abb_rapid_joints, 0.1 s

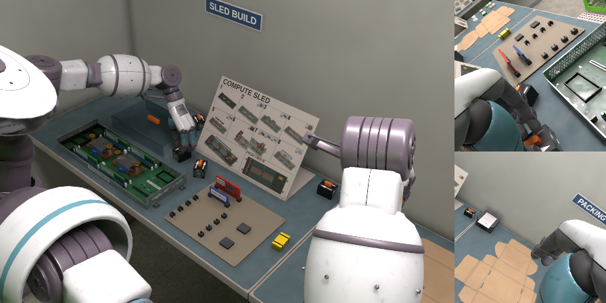R joints 2 81 62 119 90 -103 21, 429 -545 531, 0 0 -100, 100 0 0, 119, tips 21 -14 152, 30 130 154, 6 130 155. L joints 96 43 -98 60 128 -72 -93, 782 316 55, 0 3 -100, 15 99 3, 19, tips 21 -38 153, 34 -77 155, 9 -78 154. Torso joints 528. Base. Camera -206 -756 1133, 60 52 -60, 67 -75 2
T_ROB_R: MoveAbsJ [2.3,80.8,62.1,119.0,90.2,-102.9,21.2], vmax, fine, tool0;
T_ROB_R: g_MoveTo 119.0;
T_ROB_R: Set_thumb [21.3,-13.6,151.9];
T_ROB_R: Set_index [29.9,129.6,153.6];
T_ROB_R: Set_middle [5.8,130.3,154.5];
T_ROB_L: MoveAbsJ [95.9,42.8,-98.4,59.7,128.3,-71.7,-93.1], vmax, fine, tool0;
T_ROB_L: g_MoveTo 19.1;
T_ROB_L: Set_thumb [20.9,-38.0,153.3];
T_ROB_L: Set_index [33.7,-77.4,154.8];
T_ROB_L: Set_middle [8.9,-77.7,154.4];
Set_torso [528.3];
Set_base [0.0,0.0,0.0];

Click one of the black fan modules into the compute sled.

T_ROB_R: MoveAbsJ [2.3,80.8,62.0,119.0,90.3,-102.9,21.2], vmax, fine, tool0;
T_ROB_R: Set_thumb [21.2,-13.5,151.9];
T_ROB_R: Set_index [30.0,129.5,153.6];
T_ROB_L: MoveAbsJ [95.8,42.8,-98.4,59.6,128.3,-71.7,-93.2], vmax, fine, tool0;
T_ROB_L: g_MoveTo 19.5;
T_ROB_L: Set_thumb [20.9,-38.1,153.3];
T_ROB_L: Set_index [33.7,-78.3,155.1];
T_ROB_L: Set_middle [8.8,-77.8,154.5];
